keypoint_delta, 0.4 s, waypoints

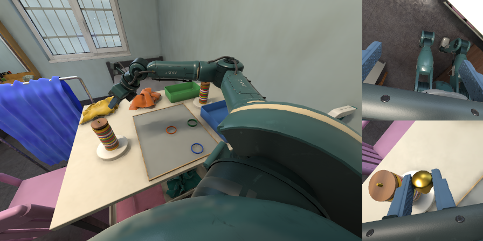R -289 287 442, -70 71 3, 20 16 97, 27. L -391 147 -48, 0 100 0, 65 0 76, 110. Base. Head -50 41. Camera 491, 0 65 76, 100 0 0

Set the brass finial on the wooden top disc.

R489510463479466485458457469 L500500500 B500500500 E500500
